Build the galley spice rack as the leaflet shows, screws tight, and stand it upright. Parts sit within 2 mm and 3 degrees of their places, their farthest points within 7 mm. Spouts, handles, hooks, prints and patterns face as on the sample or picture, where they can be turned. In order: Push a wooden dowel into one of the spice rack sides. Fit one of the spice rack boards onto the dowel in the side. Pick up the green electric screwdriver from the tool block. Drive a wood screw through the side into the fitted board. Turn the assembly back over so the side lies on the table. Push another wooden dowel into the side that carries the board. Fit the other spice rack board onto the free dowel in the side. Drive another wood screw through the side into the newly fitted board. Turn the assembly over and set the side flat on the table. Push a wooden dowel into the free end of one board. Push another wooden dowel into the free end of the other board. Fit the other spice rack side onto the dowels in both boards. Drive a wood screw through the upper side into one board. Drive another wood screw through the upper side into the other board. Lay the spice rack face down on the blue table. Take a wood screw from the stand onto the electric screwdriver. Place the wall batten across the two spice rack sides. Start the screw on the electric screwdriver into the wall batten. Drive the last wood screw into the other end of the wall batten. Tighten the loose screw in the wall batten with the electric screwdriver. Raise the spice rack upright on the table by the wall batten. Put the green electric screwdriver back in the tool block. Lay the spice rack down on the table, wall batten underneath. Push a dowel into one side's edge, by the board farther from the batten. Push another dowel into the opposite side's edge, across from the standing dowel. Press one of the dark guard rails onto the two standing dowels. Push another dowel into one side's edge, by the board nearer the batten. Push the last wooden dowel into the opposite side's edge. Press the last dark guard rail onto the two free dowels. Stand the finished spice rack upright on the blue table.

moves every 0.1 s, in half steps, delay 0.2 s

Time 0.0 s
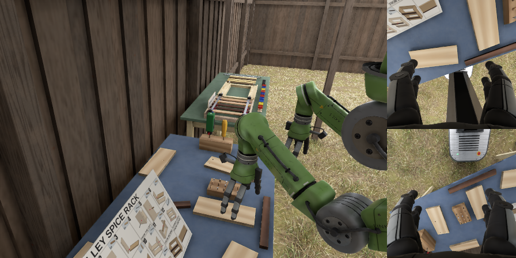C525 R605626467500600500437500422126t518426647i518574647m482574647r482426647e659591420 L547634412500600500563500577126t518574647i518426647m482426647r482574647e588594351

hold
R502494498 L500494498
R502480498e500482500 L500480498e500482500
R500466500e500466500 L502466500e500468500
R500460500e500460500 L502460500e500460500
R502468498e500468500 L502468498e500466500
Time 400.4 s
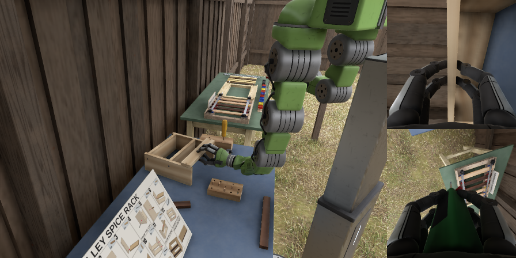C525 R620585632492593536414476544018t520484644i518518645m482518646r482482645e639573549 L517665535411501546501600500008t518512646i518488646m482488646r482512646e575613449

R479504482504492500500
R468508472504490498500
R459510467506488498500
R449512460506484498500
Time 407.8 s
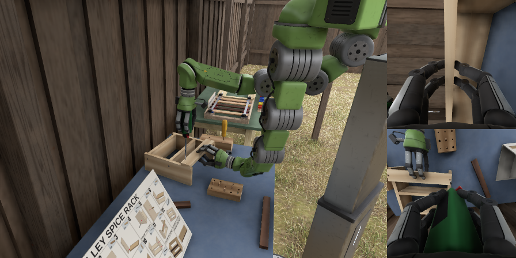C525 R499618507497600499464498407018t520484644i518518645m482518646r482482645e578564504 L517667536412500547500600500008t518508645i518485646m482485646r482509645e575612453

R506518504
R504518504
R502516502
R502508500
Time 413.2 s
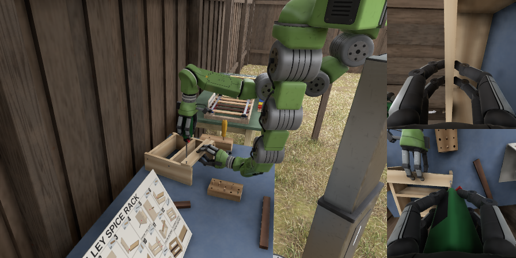C525 R500624507496600500465498406018t520484644i518518645m482518646r482482645e579568504 L517667536411500546500600500008t518508645i518485646m482485646r482508645e575612453

R498432502e492460499
R494424500500500502500e490452499
R494424500e490452499
R496432502e490456501
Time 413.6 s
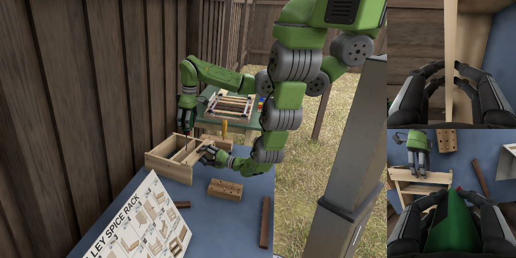C525 R500613507496600500465498406018t520484644i518518645m482518646r482482645e579563504 L517667536411500546500600500008t518508645i518485646m482485646r482508645e575612453

R498442502
R498456502
R498468502
R502482502
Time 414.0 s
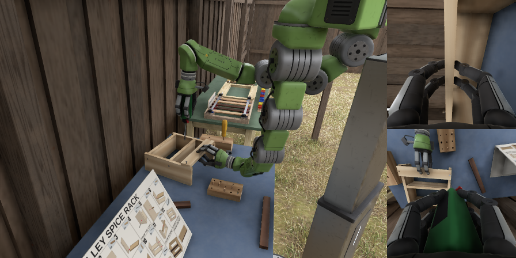C525 R499599507495600500465498406018t520484644i518518645m482518646r482482645e577555504 L517667536411500547500600500008t518508645i518485646m482485646r482508645e575612453

hold
hold
hold
L502514496
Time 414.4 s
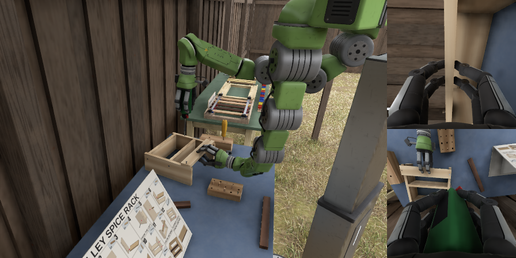C525 R498595507495600500465498406018t520484644i518518645m482518646r482482645e576552504 L517667536411500547500600500008t518508645i518485646m482485646r482508645e575612453

B500499500
L500514494 B500498501
L500514494 B500497502
R502498502 L497514492 B500495502
L495514490498502496500 B500493503
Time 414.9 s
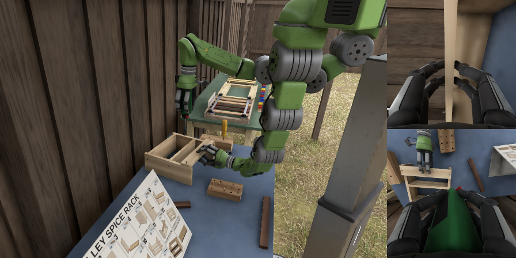C525 R499595507495600500465498406018t520484644i518518645m482518646r482482645e576552504 L517667536411500546500600500008t518508645i518485646m482485646r482508645e575612454

L495514490 B500492503
L493514490498502498500 B500491504
L493514488498502498500 B500490504
L491514489 B500489505
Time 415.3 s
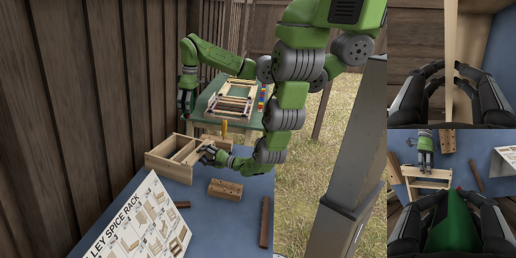C525 R500595507495600500466498406018t520484644i518518645m482518646r482482645e578552505 L517667536411500546500600500008t518508645i518485646m482485646r482508645e577612453

L491514489498504496500 B500488506
L489514487 B500487506
L489514487498502498500 B500486506
L489514487498502498500 B500485507
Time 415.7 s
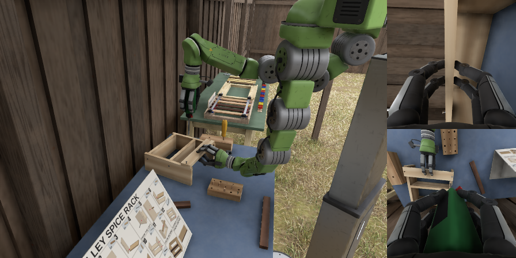C525 R503595509495600499467498406018t520484644i518518645m482518646r482482645e580552508 L517667536412500547500600500008t518509645i518485646m482485646r482508645e580612453

L487514487498504498500 B500484508
L487514485498504496500 B500484507
L487514485498504496500 B500483507
L487514485 B500483508
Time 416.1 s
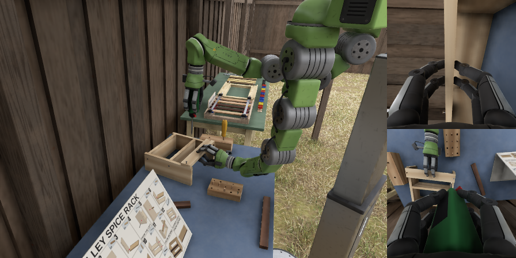C525 R507595511495600499469498405018t520484644i518518645m482518646r482482645e584552511 L517667536411499547500600501008t518508645i518485646m482485646r482508645e584613454

L487514485498504498500 B500483508
L487514485 B500483508
Ri500458474m500458474 L487514485498504496500 B500483508
L487514485 B500483508
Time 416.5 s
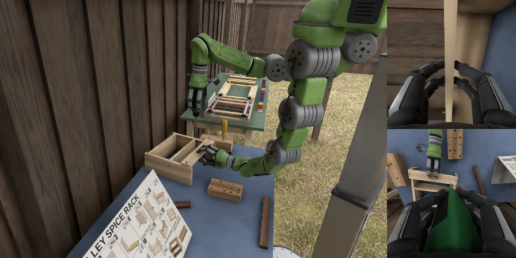C525 R510595512495600499471498404018t520484644i518518645m482518646r482482645e588552515 L517667536412500547500600500008t518508645i518485646m482485646r482508645e589613455

L487514485498504496500 B500483507
L487514485 B501483507
L489514485498502498500 B501484507
L489514487498504498500 B500485507
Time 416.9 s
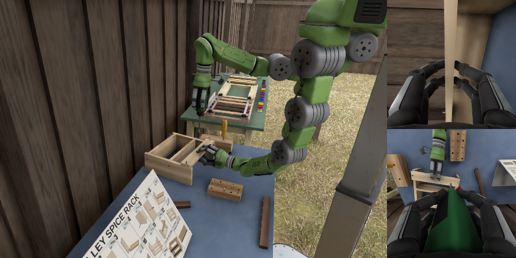C525 R515595515495600499473498404018t520484644i518518645m482518646r482482645e592552519 L517667536412500547500600500008t518508645i518485646m482485646r482508645e595613456

L489514489 B499485507
L491514489 B500486506
L491514489498502496500 B500487506
L493514488498504496500 B500488505
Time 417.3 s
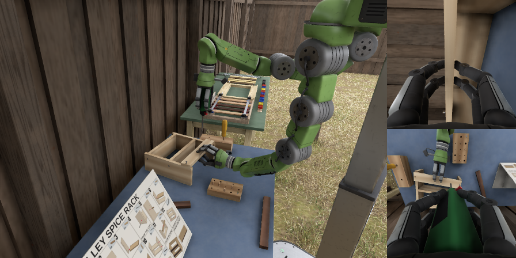C525 R518595517495600499475498403018t520484644i518518645m482518646r482482645e595552522 L517667536411499546500600500008t518508645i518485646m482485646r482508645e600613459

L493514490 B500489505
L495514490 B500490505
L497514492 B500491504
L497514492498502496500 B500492503
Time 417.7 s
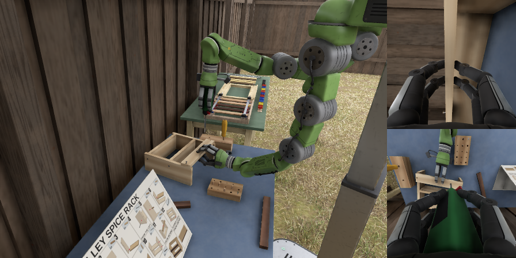C525 R521595519495600499477498403018t520484644i518518645m482518646r482482645e598552525 L517667536411500546500600500008t518508645i518485646m482485646r482508645e603613461

L499514492 B500494503
L502514494 B500496502
L502514494 B500497501
hold
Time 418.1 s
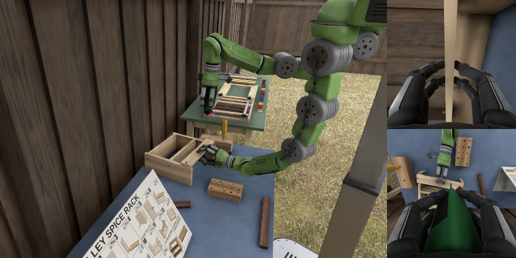C525 R523595520495600499478498403018t520484644i518518645m482518646r482482645e600552527 L517667536411500546500600500008t518508645i518485646m482485646r482509645e606614463

hold
hold
R511504489500494500500 L502498500500500500500
R524518476500486500500
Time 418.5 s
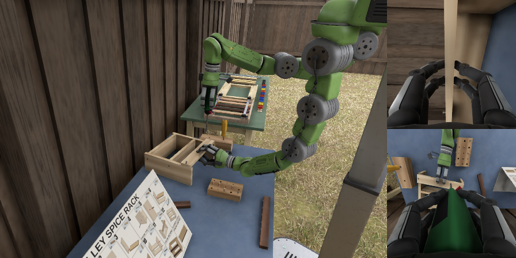C525 R523595520495600499478498402018t520484644i518518645m482518646r482482645e600552528 L517667536411500546500600500008t518508645i518485646m482485646r482508645e606614463

R535532463500478500500
R544542452500472500500
R556554442500464498500 L504500500
R565562433500460498500
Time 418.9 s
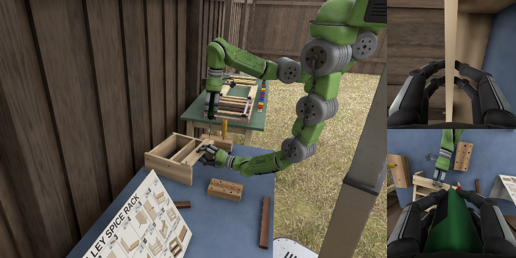C525 R527601514496600498489498401018t520484644i518518645m482518646r482482645e604556526 L517667536411500546500600500008t518509645i518485646m482485646r482509645e607614463

R569568431500458498500
R571570428500456500500
R569570431500456500500
R567566433500458498500
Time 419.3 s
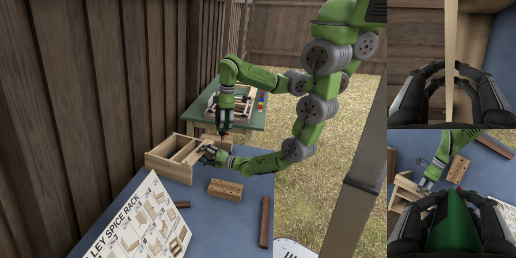C525 R540615500497600497519498402018t520484644i518518645m482518646r482482645e614568520 L517667536411500546500600500008t518509645i518485646m482485646r482509645e606614463

R562562439500460498500
R552556448500464500500
R543550461498468500500
R532544471498472500500
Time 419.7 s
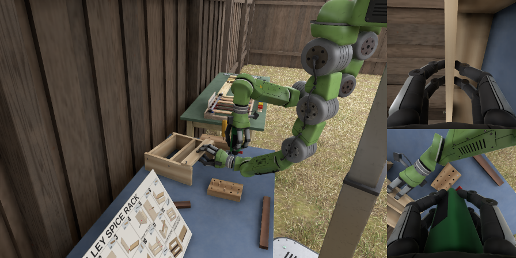C525 R554629486498600497548498412018t520484644i518518645m482518646r482482645e625578516 L517667536411500546500600500008t518509645i518485646m482485646r482509645e606614463

R519536485500480500500
R508528495500490500500
R502514500
hold
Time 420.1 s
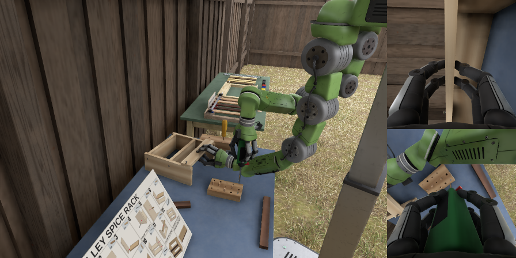C525 R559637481499600497562498421018t520484644i518518645m482518646r482482645e629584514 L517667536411500546500600500008t518509645i518485646m482485646r482509645e606614463

hold
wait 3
R504500500
R504502500
hold
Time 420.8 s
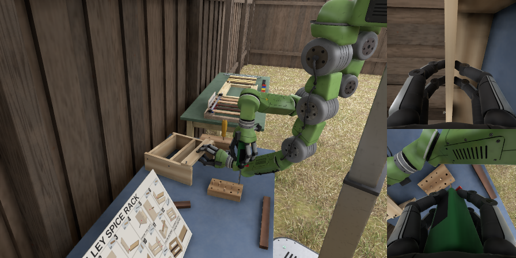C525 R559640481499600497563498422018t520484644i518518645m482518646r482482645e630585514 L517667536411500546500600500008t518509645i518485646m482485646r482509645e606614463

hold
R504508500
R504518500
R504524502
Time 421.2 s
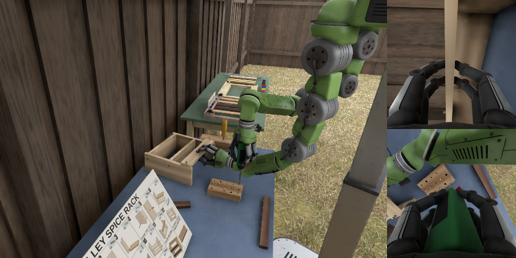C525 R559640481499600496563498422018t520484644i518518645m482518646r482482645e630585514 L517667536411500546500600500008t518509645i518485646m482485646r482509645e606614463

R502524502
R504526502
R504522502t498528485i500458473
R502518500
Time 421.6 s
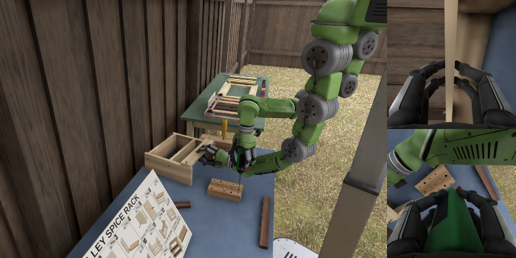C525 R559645481499600497563498422018t520484644i518518645m482518646r482482645e630587515 L517667536411500546500600500008t518509645i518485646m482485646r482509645e606614463

R502514500
R502510500
R504508502
hold
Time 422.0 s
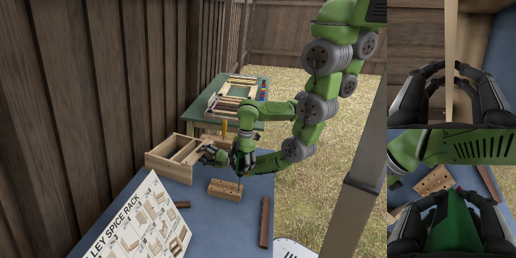C525 R559650481499600497563498422018t520484644i518518645m482518646r482482645e630588515 L517667536411500546500600500008t518509645i518485646m482485646r482509645e606614463

R504506502
hold
R504504502500500500500
hold
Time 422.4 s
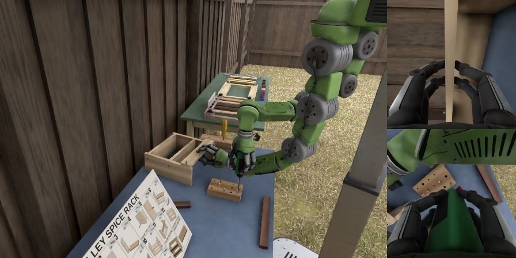C525 R559651481499600496563498422018t520484644i518518645m482518646r482482645e630588515 L517667536411500546500600500008t518509645i518485646m482485646r482509645e606613463

hold
R504502500
R504498500
R504492500
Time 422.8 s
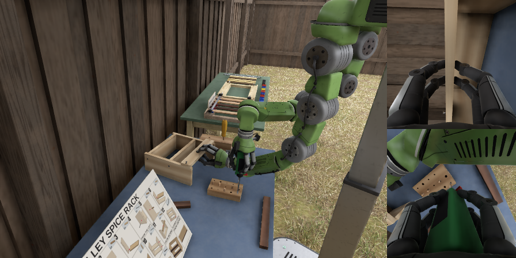C525 R559651481499600496563498422018t520484644i518518645m482518646r482482645e630589515 L517667536411500546500600500008t518509645i518485646m482485646r482509645e606614463

R504482502
R502474500
R502470500
R504470500
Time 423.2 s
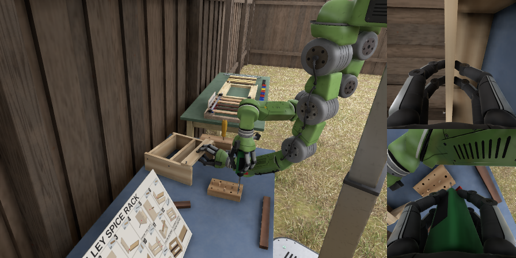C525 R559649481499600496563498422018t520484644i518518645m482518646r482482645e630588515 L517667536411500546500600500008t518509645i518485646m482485646r482509645e606614463

R502466500e498482500
R498470500
R490472499
R486478497
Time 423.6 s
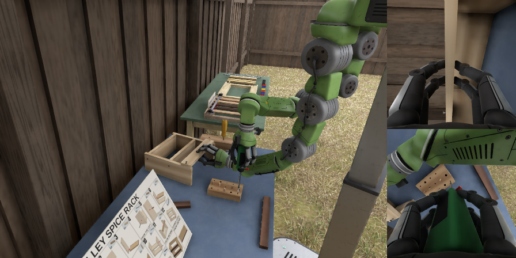C525 R559643481499600496563498422018t520484644i518518645m482518646r482482645e630586515 L517667536411500546500600500008t518509645i518485646m482485646r482509645e606614463

R484482497
hold
hold
hold
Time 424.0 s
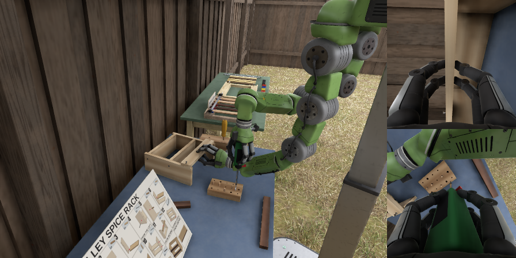C525 R555639481499600496563498422018t520484644i518518645m482518646r482482645e627583514 L517667536411500546500600500008t518509645i518485646m482485646r482509645e606614463

hold
R502484500
R502474502498504500500
R496468506498514500500
R489466515498522498500
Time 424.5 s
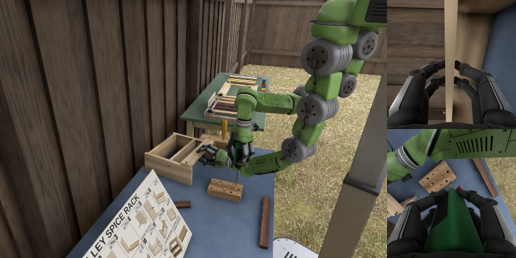C525 R556638481499600496563498422018t520484644i518518645m482518646r482482645e627582514 L517667536411500546500600500008t518509645i518485646m482485646r482509645e606614463

R476458526496528498500
R467454539496532498500
R460452551496536496500
R452450560496538498500
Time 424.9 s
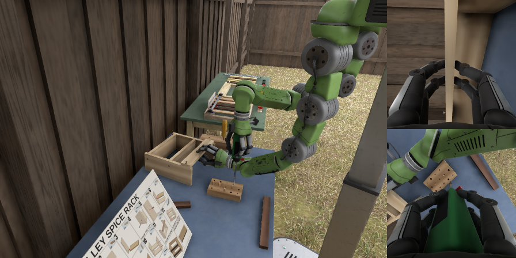C525 R553631483499600494551496414018t520484644i518518645m482518646r482482645e624580515 L517667536411500546500600500008t518509645i518485646m482485646r482509645e606614463

R445446568496540498500
R442442575496542498500
R438438581496542500500
R438438583496544500500
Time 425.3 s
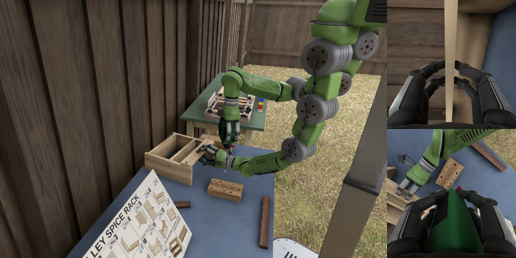C525 R544623493499600492529492405018t520484644i518518645m482518646r482482645e617573520 L517667536411500546500600500008t518509645i518485646m482485646r482509645e606614463

R441440589496546500500
R447444594496548500500
R460456603498550500500
R475470612500552500500
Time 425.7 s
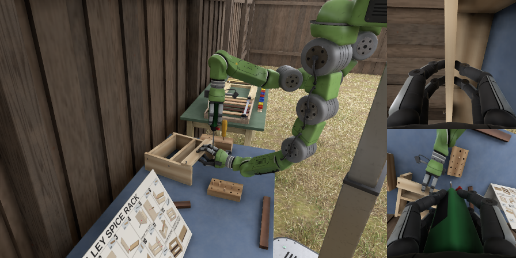C525 R530611510497599489497489401018t520484644i518518645m482518646r482482645e606564528 L517667536411500546500600500008t518509645i518485646m482485646r482509645e606614463

R491492617502554498500
R507508618504554496500e502498550
R523524611508550495500
R530532602508548495500
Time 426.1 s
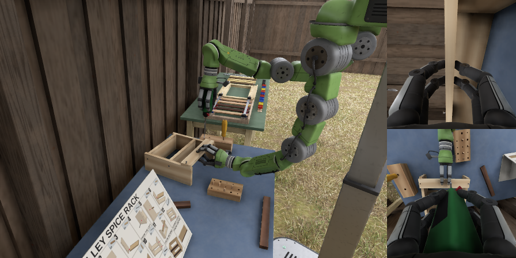C525 R522604536493599490456488411018t520484644i518518645m482518646r482482645e601559538 L517667536411500546500600500008t518509645i518485646m482485646r482509645e606614463

R531534588508546495500
R528532576508542495500
R522530554508536497500
R517526535506532500500
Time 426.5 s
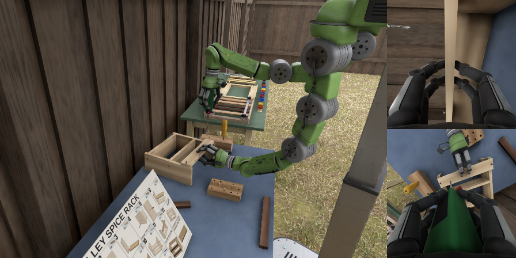C525 R526610558495600496427494432018t520484644i518518645m482518646r482482645e604563547 L517667536411500546500600500008t518509645i518485646m482485646r482509645e606614463

R511522515504522500500
R506518506502512500500
R502510500
R502500500
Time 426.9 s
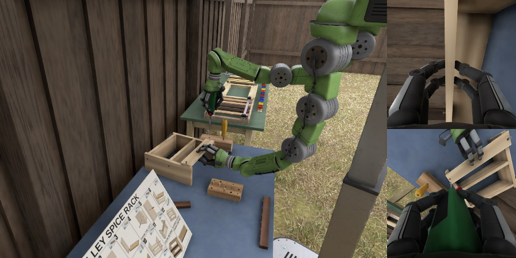C525 R530616567496600501414497449018t520484644i518518645m482518646r482482645e607568549 L517667537411500546500600500008t518509645i518485646m482485646r482509645e607614463

hold
R504496500
hold
L502496500
L502492500
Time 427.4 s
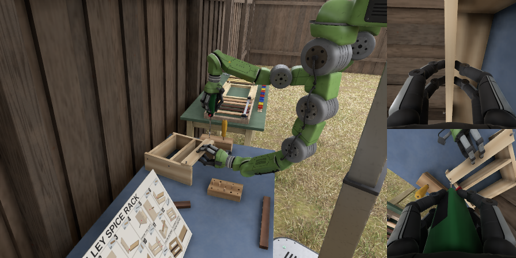C525 R530618567496600502413497452018t520484644i518518645m482518646r482482645e607569549 L517667536411500546500600500008t518509645i518485646m482485646r482509645e606614463

Lt500469479i500546467m500546468r500460469
L504494500
L506496498500502498500
L506494498
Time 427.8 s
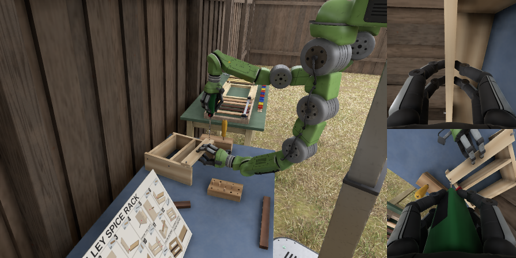C525 R530619567496600502413497452018t520484644i518518645m482518646r482482645e607569549 L517666536411500546500600500008t518509645i518485646m482485646r482509645e607614462

L504496500498502498500
hold
L502500500500500500500
L502502500
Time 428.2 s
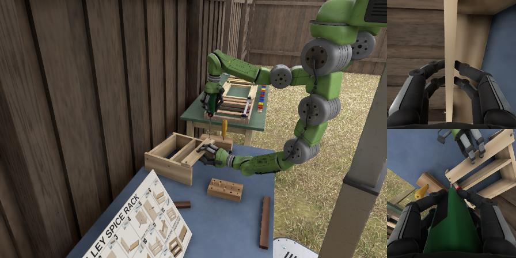C525 R530618567496600502413497451018t520484644i518518645m482518646r482482645e607569549 L517666536412502547502600499008t518509645i518485646m482485646r482509645e608613461

L504506500
L504508500
L504510500
L504512498
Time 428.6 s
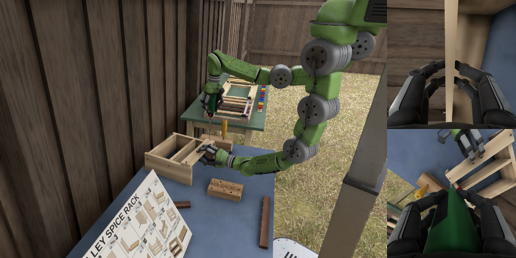C525 R530618567496600502413497451018t520484644i518518645m482518646r482482645e607569549 L517666536412501547501600500008t518509645i518485646m482485646r482509645e608614461

hold
hold
R506506500500500498500
R510514495
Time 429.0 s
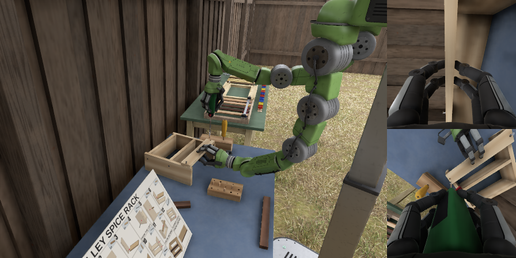C525 R530618567496600502413497451018t520484644i518518645m482518646r482482645e607569549 L517667536412500547500600500008t518509645i518485646m482485646r482509645e607613463

R508520495
R504520498
R504518500
R502514500
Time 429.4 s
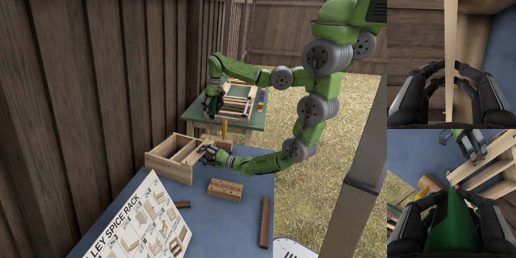C525 R531622566497600502413498451018t520484644i518518645m482518646r482482645e607570549 L517667536412500547500600500008t518509645i518485646m482485646r482509645e607614463

R502508500
hold
hold
hold
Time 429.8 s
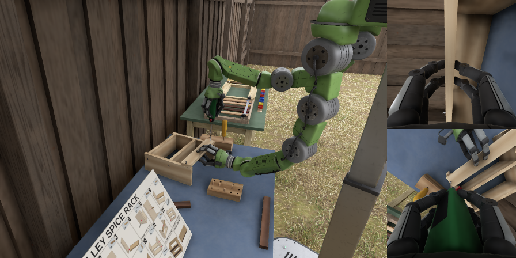C525 R531625566497600502413498451018t520484644i518518645m482518646r482482645e608572549 L517667536412500547500600500008t518509645i518485646m482485646r482509645e607614463

R500506500
R500514500
R500516500
R502512500
